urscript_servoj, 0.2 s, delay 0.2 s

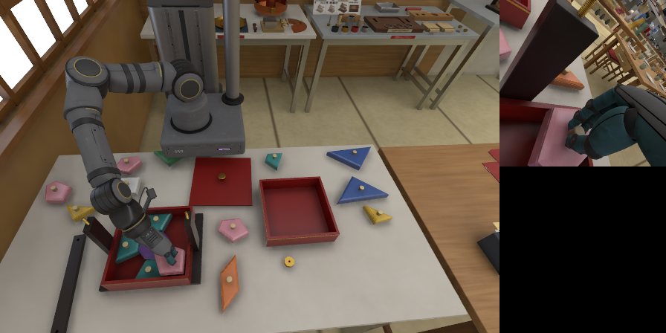R joints 68 69 68 98 -44 33 -42, 532 -48 100, 3 1 -100, 69 72 3, 6, tips 13 29 104, 21 46 105, 5 49 105. Torso joints 594. Base. Camera 786 114 754, -63 10 -77, 11 99 4
servoj([1.1806, 1.2005, 1.1857, 1.7179, -0.7660, 0.5765, -0.7340])
rq_move(235)
set_thumb([0.013, 0.029, 0.104])
set_index([0.021, 0.046, 0.105])
set_middle([0.005, 0.049, 0.105])
set_torso([0.594])
set_base([0.000, 0.000, 0.0000])

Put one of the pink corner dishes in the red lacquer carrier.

servoj([1.1365, 1.2556, 1.1191, 1.6932, -0.7963, 0.5164, -0.7466])
rq_move(255)
set_thumb([0.014, 0.036, 0.102])
set_index([0.020, 0.043, 0.104])
set_middle([0.005, 0.046, 0.104])
set_base([0.000, 0.000, -0.0003])
